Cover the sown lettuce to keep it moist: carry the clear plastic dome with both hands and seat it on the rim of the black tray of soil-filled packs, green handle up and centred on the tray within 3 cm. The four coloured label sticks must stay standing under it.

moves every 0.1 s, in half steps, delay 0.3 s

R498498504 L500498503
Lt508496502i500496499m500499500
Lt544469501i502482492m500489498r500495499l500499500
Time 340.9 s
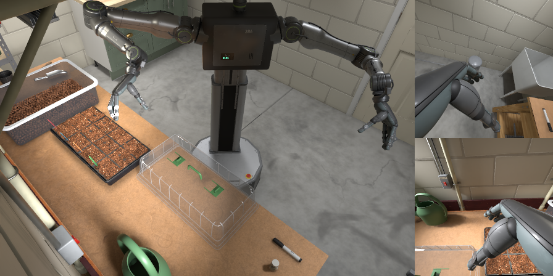C545 R423710500530581450415500448114t518487647i525624648m505625649r485625645l467623622e373649603 L690730482447567447415465541114t518513647i525376648m505376649r485375645l467377622e712703605

Lt568433484i504466480m500473495r498486495l497495497
Lt559403460i506460471m500459486r496465483l492488492
Lt512398444i505472476m500457476r495466480l488481484
Lt479426456m501476484r496472479l489480481
Lt480465477i501494493m501488489r498486487l494489488
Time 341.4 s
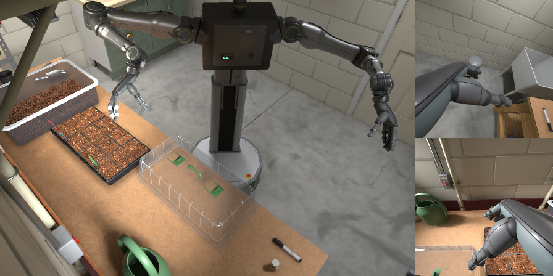C545 R423710500530581450415500448114t518487647i525624648m505625649r485625645l467623622e373650603 L690730482447567447415465541086t588451633i529346632m505348644r483357639l463372620e712703605

Lt489489493i501496495m500494493r499492492l497495494
Lt493496499
R500500503498498501500t500503501i500496501m500496500r500496500l500497501 Li500496495m500497497
R505504496496494501500t500507501i500493501m500493500r500493500l500495503 Li500496495l500500499
R513510490496492501500t500510501i500490500m500490500r500490500l500493504 Lt500500499
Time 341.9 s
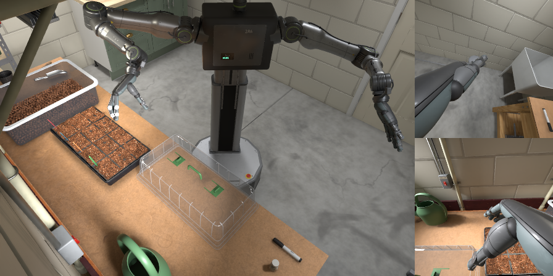C545 R423710500530581450415500448114t518487647i525624648m505625649r485625645l467623622e373650603 L690730482447567447415465541034t571378589i532334621m505319622r479328616l452354602e712703605

R520516483495490504500t500511500i500490500m500489500r500490500l500494503 Lt501500500
R526520478495490504500t500510500i500490500m500489500r500489500l501494503 Lt499500500
R531522474495488506500t500510500i500490500m500489500r500489500l500495502
R537524472495488506500t500511500i500490500m500489500r500489500l500494502 Ll500500501
R544522469496490508500t500511500i500490500m500489500r500489500l500492502
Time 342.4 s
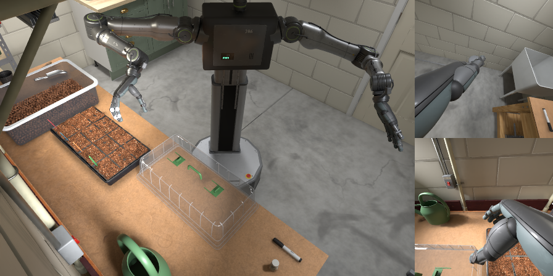C545 R426712497531581450417497444091t518501648i525610649m505610649r485611645l467612628e371671601 L690730482447567447415465541033t567377588i531334621m505318621r479328616l452354601e712703605

R547524467498490507500t500510500i500490500m500489500r500489500l500490501
R551522464499490508500t500510500i500489500m500489500r500489500l500490500 Lt501500500
R552524463499490508500t500509500i500489500m500489500r500490500l500490500
R560524460498490511500t500509500i500489500m500489500r500489500l500490500
R565524456498492511500t500509500i500489500m500489500r500489500l500489500
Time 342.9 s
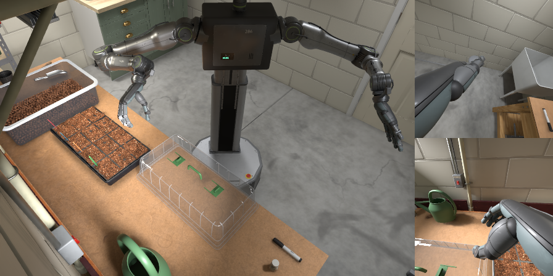C545 R434717491531581451422492438058t518517648i525593649m505593649r485593645l467599630e379706589 L690730482447567447415465541033t566376589i531334621m505318621r479328616l452354602e712703605

R569524455501492512500t500510500i500494500m500495500r500495500l500489500
R574524452502492513500t500500499i500498500m500499500r500496500l500495500
R579526453504492512500t501509498i500493499m500496499l500496500
R585526451504492515500t500501500i500499500m500498500
R588526451505494514500t500503501
